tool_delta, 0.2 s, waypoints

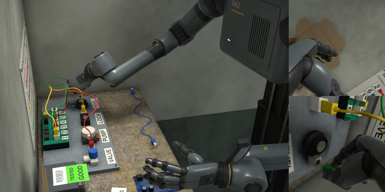R -260 700 1322, -24 54 80, -80 36 -48, 0, tips 31 34 124, 24 57 125, 6 44 66, -13 40 58. L 61 570 719, -78 -8 62, 62 4 78, 96, tips 17 13 122, 29 -106 123, 6 -107 125, -18 -107 121. Base. Camera 788, 1 49 87, 100 -2 0

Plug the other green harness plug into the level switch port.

R504502503500500499499t499529488i498472485m500500500r500500500 L500500501 B500500500
